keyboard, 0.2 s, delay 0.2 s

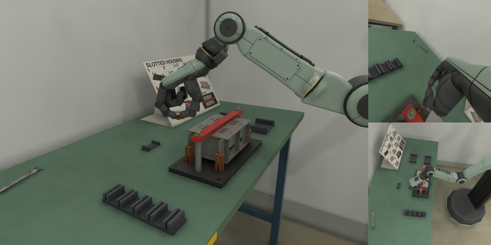R -21 224 671, -3 100 0, -98 -3 22, 0, tips 22 41 129, 25 68 131, 8 53 78, -13 51 69. Base. Camera 390, -1 33 94, 100 2 0

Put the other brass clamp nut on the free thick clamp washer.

> d30 r3 w34 q4 x1
